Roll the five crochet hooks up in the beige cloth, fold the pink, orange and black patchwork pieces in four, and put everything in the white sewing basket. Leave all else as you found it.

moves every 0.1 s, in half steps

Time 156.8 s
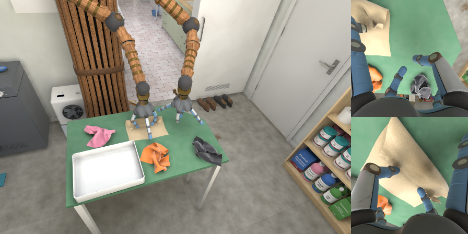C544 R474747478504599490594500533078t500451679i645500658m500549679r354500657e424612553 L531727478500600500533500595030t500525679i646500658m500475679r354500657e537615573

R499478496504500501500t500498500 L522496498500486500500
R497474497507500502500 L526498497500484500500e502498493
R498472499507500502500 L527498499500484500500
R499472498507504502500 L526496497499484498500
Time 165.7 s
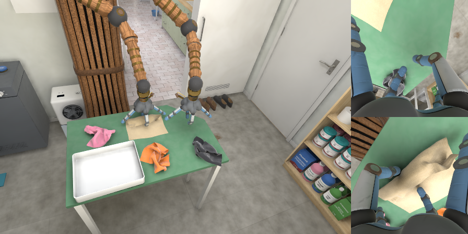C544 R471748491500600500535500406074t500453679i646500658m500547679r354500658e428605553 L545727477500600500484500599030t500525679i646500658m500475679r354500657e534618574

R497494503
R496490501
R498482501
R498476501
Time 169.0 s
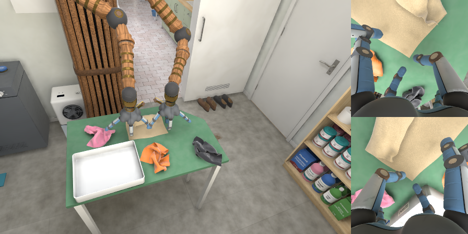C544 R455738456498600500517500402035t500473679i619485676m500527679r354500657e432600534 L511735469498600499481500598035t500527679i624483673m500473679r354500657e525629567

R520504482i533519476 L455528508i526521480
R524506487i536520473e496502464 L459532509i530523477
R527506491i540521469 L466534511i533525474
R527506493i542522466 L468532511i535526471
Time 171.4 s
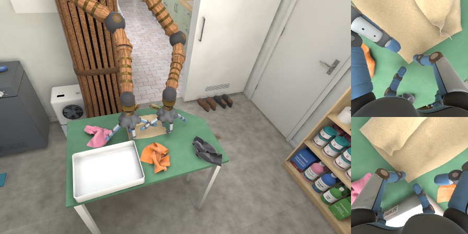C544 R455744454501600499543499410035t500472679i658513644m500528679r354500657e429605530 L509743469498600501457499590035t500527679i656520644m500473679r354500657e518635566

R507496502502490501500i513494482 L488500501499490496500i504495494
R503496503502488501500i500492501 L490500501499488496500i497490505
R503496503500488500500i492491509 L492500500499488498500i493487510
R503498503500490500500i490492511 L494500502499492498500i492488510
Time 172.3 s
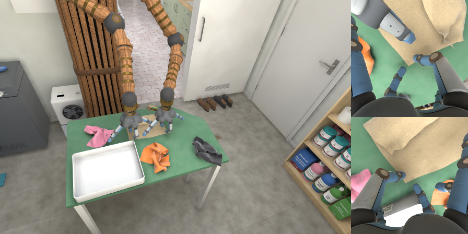C544 R457743454500600500554500416035t500472679i646500657m500528679r354500657e429605530 L507743469500600500446500584035t500527679i646501657m500473679r354500657e515638567

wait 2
R499500502t500501500m500498499 L496500501t500498499m500502499
R499504502t500506498i496500503m500491496r503500503 L496504501t500494497i497500503m500508496r503500502
R498508501t500501500i500500501m500497499r501500500 L496508501t500498499i500499500m500503499r501500500
R498512501t500506497i496500503m500491496r504500503 L498510501t500494497i496500503m500508496r504500503
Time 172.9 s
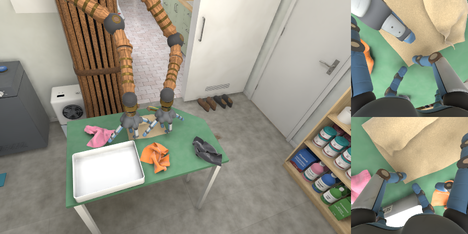C544 R457744454500600500553500415026t500476678i644500659m500522677r355500658e429606529 L507744469500600500446500584026t500523677i645500658m500477677r356500659e515638567

R498514501t500499501i502500499m500503502r499500499 L496512499t500491496i494500505m500513494r506500505
R499514502t500503499i499500501m500497499r497500497 L496514499t500489494i492500506m500516491r508500506
R498510501t500506497i494500505m500492496r499500499 L496512501t500493496i494500505m500511494r508500506
R498508501t500498501i500500499m500503502r495500496 L498508501t500510505i511500491m500487507r493500495
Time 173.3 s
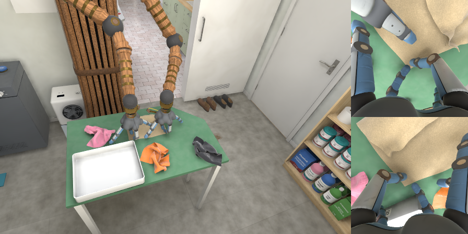C544 R457748454500600500553500415021t500479677i642500661m500520676r359500662e427609528 L506748469500600500446500584002t500513672i633500668m500491669r363500665e513639566

R498506501i503500497r497500497 L498504501
R498504501i511500491r495500496 L499504502i511500491
R498502501r495500496 L499502502i504500496
R497500503i505500496
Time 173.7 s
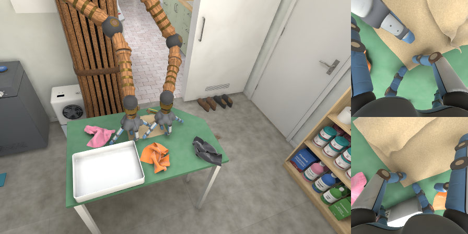C544 R458749454500600500553500415029t500475678i643500660m500524679r358500661e426610527 L506749469500600500446500584029t500524678i646500658m500476678r355500659e513639565

Ri503500497m500501500 L498500501r498500498
Rt500499501i501500499m500501500 Lt500502501i504500496
Rr499500499 Li505500496
Rm500501500 Lm500499501
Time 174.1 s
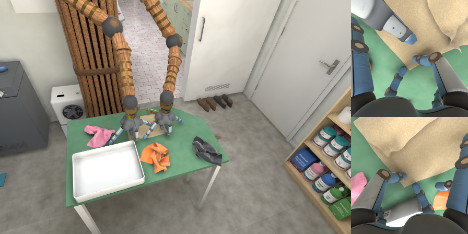C544 R457749454500600500553500415029t500476678i646500658m500525679r354500658e426610527 L506749469500600500446500584029t500524678i643500660m500475678r356500659e513639565

Rt500498501 Lt500502502
Rt500501501m500498500 Lt500499501i501500499m500501501r498500498
Rt500504500m500495500 L497502503t500496501m500504501
R497502503 L497502503t500495500m500505500
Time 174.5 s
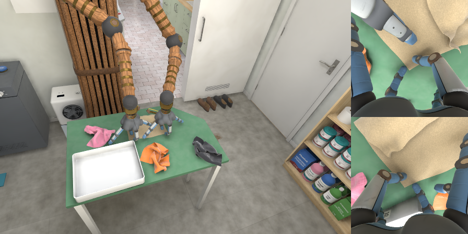C544 R457749454500600500553500416026t500478679i646500657m500524679r354500657e426610527 L506749469500600500446500584027t500523679i647500657m500476679r356500660e513639565

R495502505t500504500m500495500 L495502505t500495500m500506500
Rt500504501m500495500 L494502508t500495500m500506500
R495500505 Lt500496500m500505500
R494500508t500504501m500495500 L495502505t500496500m500505500
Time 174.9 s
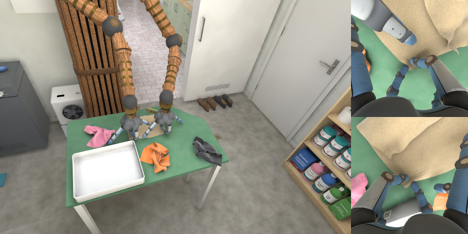C544 R457749455500600500553500416014t500484678i646500657m500518679r354500657e426610528 L506749470500600500446500584013t500516679i647500657m500484679r357500660e513639566

R493502506t500504500m500495500 L494502508t500496500m500505500
R493502506t500504500m500495500 L494502508t500496500m500505500
R494502508t500504500m500495500 L494502508t500496500m500505500
R494500508t500504501m500495500 L494502508t500496500m500505500
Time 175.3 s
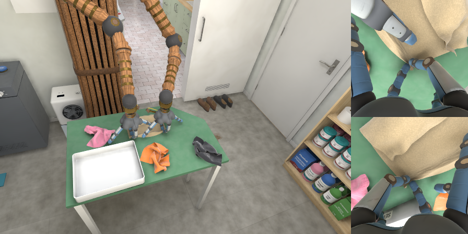C544 R456749456500600500553500415003t500490678i646500657m500512679r354500657e427610529 L505749471500600500446500584001t500510678i647500657m500490679r357500660e513640567

R494500508t500503501m500495500 L494502508t500496501m500505500
Rt500504501m500495500 L494502508t500496500m500506502
R493502506t500506500m500492501 Lt500497499m500504500
R493504506t500507500m500495500 L493506506t500491495i497500502m500512493r499500499
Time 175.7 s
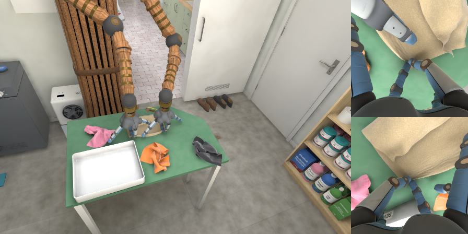C544 R456748457500600500554499416000t500491681i646500657m500510681r354500657e427609530 L505748471500600500446500584000t500510681i647500657m500492682r357500660e513640568

Rt500510495i498500502m500487493r502500502 Lt500484491i494500506m500521486r503500502
Rt500518490i494500505m500477487r506500505 Lt500481489i493500506m500527482r507500505
Rt500521487i493500506m500468482r507500506 Li492500506r508500506
Ri492500506r508500506 Li492500506r505500504
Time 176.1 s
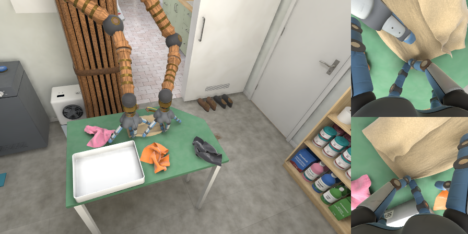C544 R456748457500600499553499416000t500492682i643500660m500510682r357500660e427609531 L505748471500600500446500584000t500509680i641500662m500491681r365500667e513640568

Rt500522487i492500506r508500506 Li492500506r502500501
Ri492500506r508500506 Li492500505
Ri492500505r508500505 Li492500505r501500500
R495508505i492500505r508500505 L495504505i492500505r505500503
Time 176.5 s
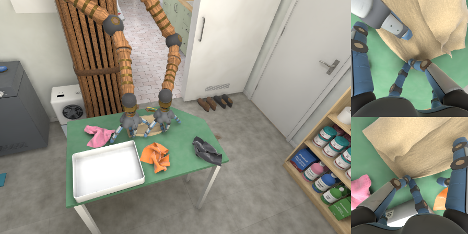C544 R456748457500600500554500416000t500490683i634500667m500508683r366500667e427609531 L505748471500600500446500584000t500508680i630500669m500491681r370500670e513640568

R493504506i492500505r508500505e500500492 L495502505i492500505r507500504
R493500506i492500505r508500505e503496495 L495498505i491500505r507500504
R493496506i491500505r509500505 L496492507r505500503
R493490506i494500503 L496486507r504500502e509492502
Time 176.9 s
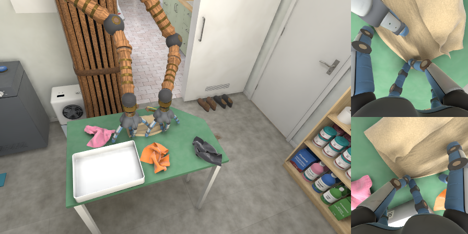C544 R456748458500600500554500416000t500490683i623500674m500508683r377500674e428608531 L504748472500600500446500584000t500508680i620500675m500491681r377500674e513640569

R495484505 L496484507i497500501
R498484507i497500501r503500501 L495484505i497500501
R496486507i497500501r503500501 L495486505i497500501m500524484r502500501
R495486505i497500501r503500501 L495486505r502500501
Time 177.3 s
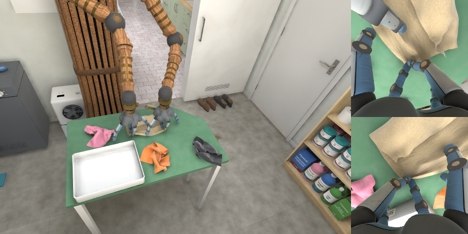C544 R455745459500600500553500415000t500490683i617500676m500508683r383500676e429606533 L504745473500600500446500584000t500506679i616500677m500494680r380500676e514639571

R497486503 L495486505
R497490503 L497490503
R497494503 L499494502r501500500
Lt500491494i503500499m500515490r500500499
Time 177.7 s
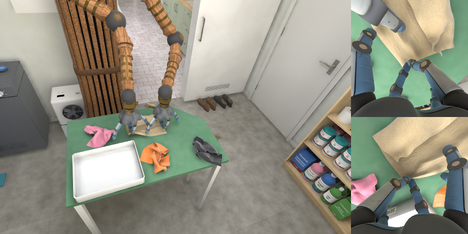C544 R455743459500600500553500416000t500490683i616500677m500508683r384500677e430604535 L504743474500600500446500584000t500507679i616500677m500493680r382500676e515638572

Lt500494496i495500502m500509493r504500502
R498498501 Lt500498499i501500500m500503497r501500500
Lt500498499i509500496m500504497r492500496
Lt500498498i515500492r487500493
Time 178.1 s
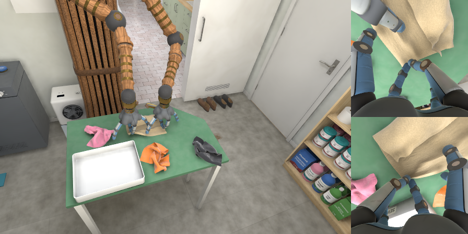C544 R455743459500600500553500415000t500490683i616500677m500508683r384500677e430604535 L504743474500600500446500584000t500507679i617500677m500491680r383500676e515638572

Lt500498498i513500492r487500493
Li508500495m500506496r491500495
Li505500497m500505497
L498498499t500506500i506500496m500496499r494500496
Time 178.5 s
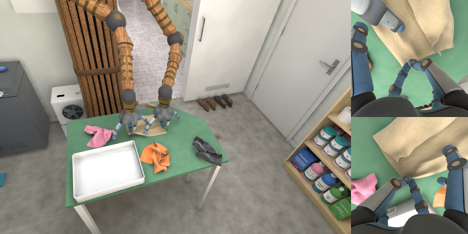C544 R455743459500600500553500415000t500490683i616500677m500508683r384500677e430604535 L504743474500600500446500584000t500508679i631500669m500492679r369500669e515638572

Lt500521502i511500492m500481501r490500492
L499498496t500527501i513500490m500470501r487500489
L500500492t500523500i511500492m500474501r489500491
L499500490i506500495m500484500
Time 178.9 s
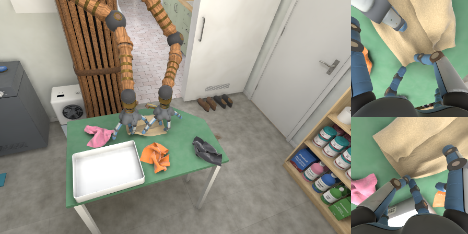C544 R455743459500600500553500415000t500490683i616500677m500508683r384500677e430604535 L504743473500600500446500584037t500530680i642500661m500473680r359500661e515638570

L497500490m500494499
L499500490t500501500
L499500490m500500499
L500500492t500499500m500501500
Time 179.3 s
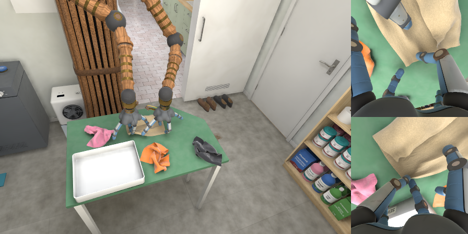C544 R455743459500600500553500415000t500490683i616500677m500508683r384500677e430604535 L504743470500600500446499584055t500537679i645500658m500463679r354500657e514638568

L500502494
L500504494
L499506496
L498508499
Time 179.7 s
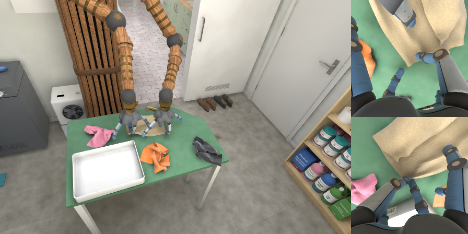C544 R455743459500600500553500415000t500490683i616500677m500508683r384500677e430604535 L505745469500600500446499584053t500536679i646500658m500464679r354500657e514638566

L498510501
L499510502
L497508503
L496506501
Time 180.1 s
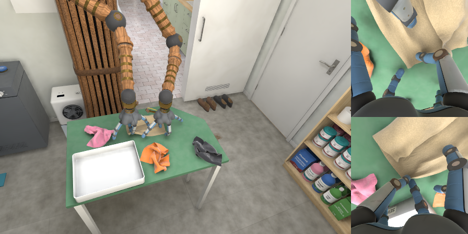C544 R455743459500600500553500415000t500490683i616500677m500508683r384500677e430604535 L505747469500600500446500584053t500536679i646500658m500464679r354500657e513639565

L498506501
L499506502
L499506502
hold
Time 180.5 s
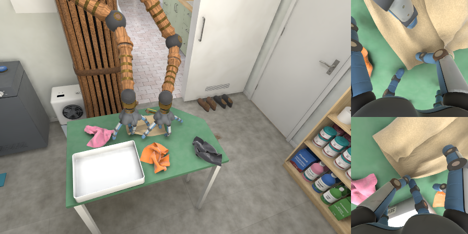C544 R455743459500600500553500415000t500490683i616500677m500508683r384500677e430604535 L505749469500600500446500584052t500536679i646500658m500464679r354500657e512639565

L498502501
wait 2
L497502503t500498500m500502500
Lt500496500m500504500
L495502505t500496500
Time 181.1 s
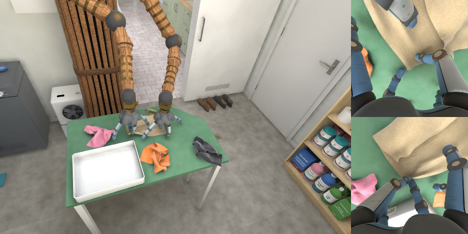C544 R455743459500600500553500415000t500490683i616500677m500508683r384500677e430604535 L505749468500600500446500584048t500534678i646500658m500466678r354500657e512640565

L494502508t500496500m500504500
L494502508t500496501m500504501
L494502508t500497501m500504501
L494502508t500496501m500504501
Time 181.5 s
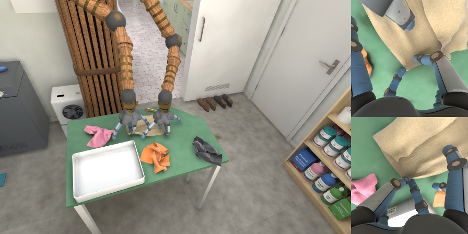C544 R455743459500600500553500415000t500490683i616500677m500508683r384500677e430604535 L504749470500600500446500584037t500528679i646500658m500471679r354500657e512640566

L494502508t500495500m500505500
L494502508t500495500m500506500
L494502508t500495500m500506500
L492502508t500496500m500505500e504498499
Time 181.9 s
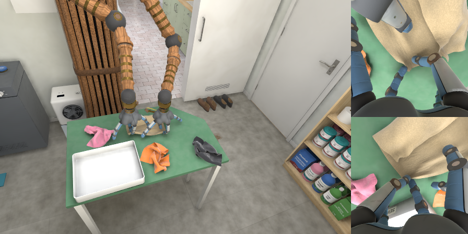C544 R455743459500600500553500415000t500490683i616500677m500508683r384500677e430604535 L504749471500600500446500584026t500522679i646500658m500477679r354500657e512640567

L492502508t500496500m500505500
L494502508t500496500m500505500
L494502508t500496501m500505500
L494502508t500496500m500505500
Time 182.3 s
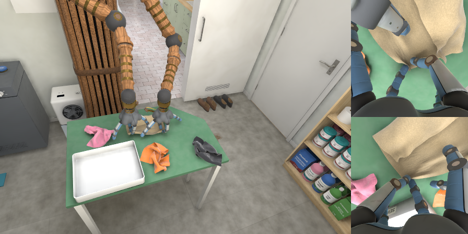C544 R455743459500600500553500415000t500490683i616500677m500508683r384500677e430605535 L503749472500600500446500584012t500515678i646500658m500483679r354500657e512640568

L494502508t500496500m500505500
L493502506t500496500m500505500
L493502506m500504500
L495502505t500496500m500504500
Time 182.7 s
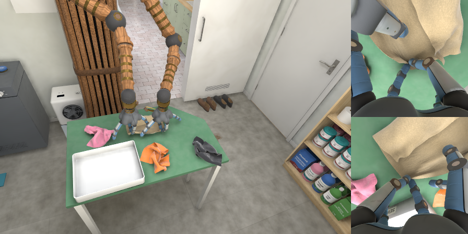C544 R455743459500600500553500415000t500490683i616500677m500508683r384500677e430605535 L502749473500600500446500584002t500510678i646500658m500489679r354500657e512640569

L495502505t500496501m500504501
Lm500505500
Lt500495500m500507501
Lt500495498m500507497
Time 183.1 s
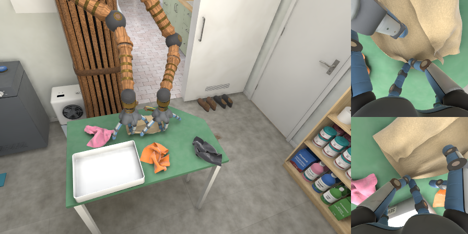C544 R455743459500600500553500415000t500490683i616500677m500508683r384500677e430605535 L502748473500600500446500584000t500510681i646500658m500491681r354500657e512640570

Lt500488493i495500504m500516490r505500504
Lt500481489i492500506m500524484r508500506
Lt500480488i492500506m500527483r508500506
Lt500481489i492500506r508500506
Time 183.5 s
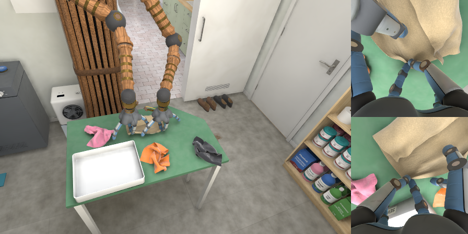C544 R455743459500600500553500415000t500490683i616500677m500508683r384500677e430605535 L502748473500600500446500584000t500508680i638500663m500491681r362500663e512640570

Li492500506r508500506
Li492500505r508500505
Li492500505r508500505
L497504505i492500505r508500505
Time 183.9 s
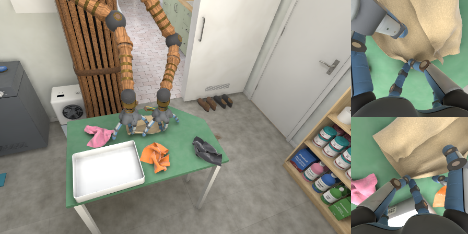C544 R455743459500600500553500415000t500490683i616500677m500508683r384500677e430605535 L502748473500600500446500584000t500508680i630500669m500492681r370500669e512640570

L497500505i492500504r507500504
R497496503 L497494505i492500504r507500504
L497490505i493500504r507500504
L497484503
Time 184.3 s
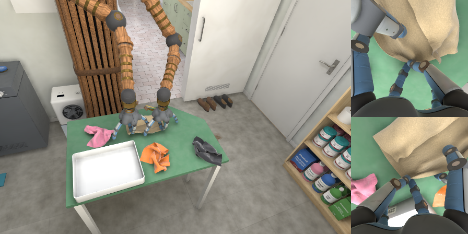C544 R455742459500600500553500416000t500490683i616500677m500508683r384500677e430604535 L502747474500600500446500584000t500505679i620500674m500492681r379500674e513640571

R497498503 L497480503i496500503r505500503
R497496503 L497480503i496500502r505500502
R497496503 L497482505
R495496505 L496484507498500499500r502500501
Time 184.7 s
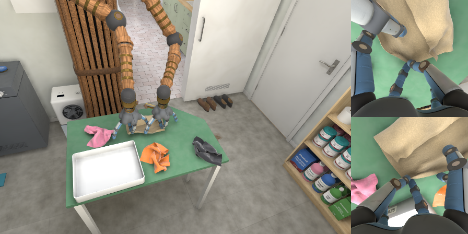C544 R455742460500600500553500415000t500490683i616500677m500508683r384500677e430604536 L502743474500600500446500584000t500505679i616500677m500492681r385500677e514639572

R494494510498500499500 L496486509
R493490512496500499500 L495488512498500499500
R492490515496500499500 L493488512496500499500
R492490515496500499500 L492488515496500499500
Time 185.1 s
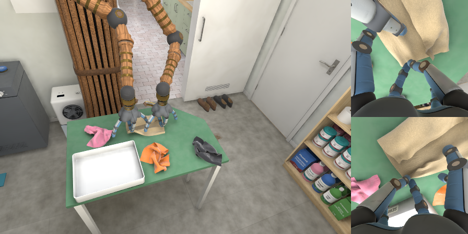C544 R454740462501600497553497416000t500490683i616500677m500508683r384500677e431603540 L501741476501600497446503584000t500505679i615500677m500492681r384500677e514639576

R493490512495500497500 L492488515495500497500
R493488512495500497500 L493488514495500497500
R493488512496500499500 L493488514496500499500t500498498i505500498m500506496r496500498
R495490514496500499500e503490518 L493488512496500499500t500500499i512500494m500503497r488500494
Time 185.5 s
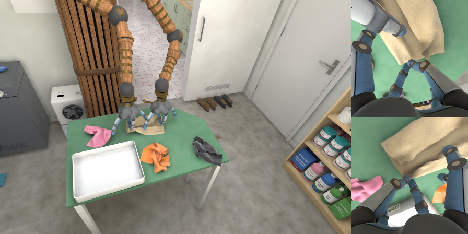C544 R453738464502600494553494416000t500490683i616500677m500508683r384500677e431601546 L500738479502600493446507584000t500506679i618500676m500492681r383500676e514638582

R493490514496500499500 L493490514t500501499i518500490m500502498r482500490
R493490512496500499500 L493488514498500499500t500499498i518500489m500504497r482500489
R492492510496500499500 L495490512495500497500t500498498m500505496r488500492
R496492509 L494492508t500497498i504500497m500506496r496500497
